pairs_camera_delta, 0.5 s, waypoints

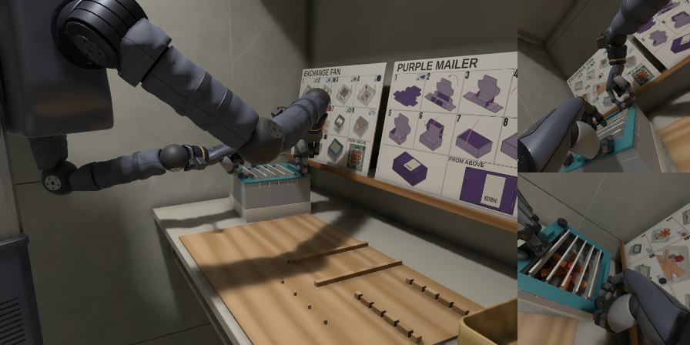R 130 -12 1177, 4 98 21, -11 -20 97, 27, tips 15 26 124, 24 68 126, 6 68 125, -10 40 65, -21 39 59. L -29 -8 1158, 65 57 50, -57 80 -18, 11, tips 15 -29 124, 15 -66 125, 6 -44 74, -10 -40 66, -21 -40 59. Base. Camera 1189, -3 -98 -22

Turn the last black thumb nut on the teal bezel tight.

R: position x=+0 y=+0 z=+2 rotation rx=+0.0 ry=-27.4 rz=-5.6 grip=-22 thumb thumb_x=+1 thumb_y=+6 thumb_z=-1 index index_x=+0 index_y=-7 index_z=-1 middle middle_x=+0 middle_y=-5 middle_z=-1 little little_x=+0 little_y=+0 little_z=+0 | L: position x=+0 y=+8 z=+4 rotation rx=+0.0 ry=-0.3 rz=+0.8 grip=+19 thumb thumb_x=-2 thumb_y=+21 thumb_z=+1 index index_x=+0 index_y=+0 index_z=+0 middle middle_x=+0 middle_y=+0 middle_z=+0 ring ring_x=+0 ring_y=+0 ring_z=+0 little little_x=-1 little_y=+0 little_z=-1 | base forward=+0 left=+0 turn_left=+0.0
